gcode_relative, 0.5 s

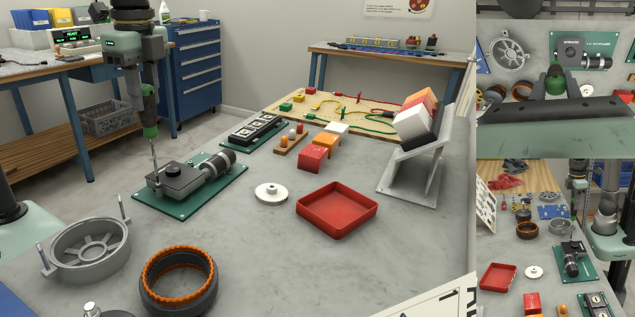R 331 317 230, 0 0 -100, -13 99 0, 31. Base. Camera 784 -44 415, -50 72 -48, 82 57 0

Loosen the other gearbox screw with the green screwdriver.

G91 G1 X2.4 Y2.0 Z0.0 A-0.2 B0.0 C-61.3 S21.5
